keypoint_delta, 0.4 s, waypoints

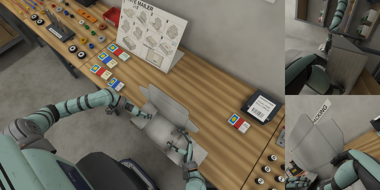R 80 760 183, -74 6 67, 67 -9 74, 58, tips 15 4 106, 18 74 106, 7 76 105. L -60 789 316, 55 82 16, -70 35 62, 58, tips 13 -13 104, 17 -84 106, 3 -84 106. Base. Camera 1678, -7 88 47, 100 8 0

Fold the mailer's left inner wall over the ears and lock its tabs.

R501504500503500503495502496t497502500i500497500m497498500 L519502487461495527456535532t500495500i501504501m500503500 B500500500
